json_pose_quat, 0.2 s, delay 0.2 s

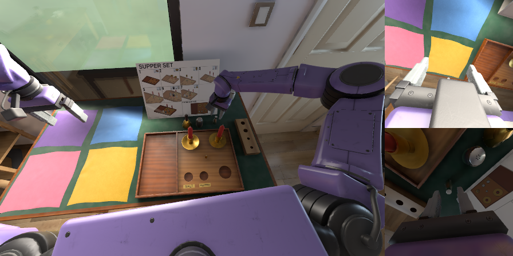R 526 -199 82, 0 0 -100, 65 76 0, 40. L 441 387 265, 0 0 -100, 0 -100 0, 94. Base. Head -8 58. Camera 118 -9 630, 53 -7 -85, -14 -99 0
{"right": {"position": [0.526, -0.199, 0.082], "rotation": [0.002, 0.347, 0.938, -0.001], "gripper": 0.040}, "left": {"position": [0.441, 0.387, 0.265], "rotation": [0.000, 1.000, 0.000, 0.000], "gripper": 0.094}, "base": [0.000, 0.000, 0.000], "head": [-0.138, 1.011]}

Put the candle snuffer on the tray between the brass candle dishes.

{"right": {"position": [0.526, -0.199, 0.059]}}
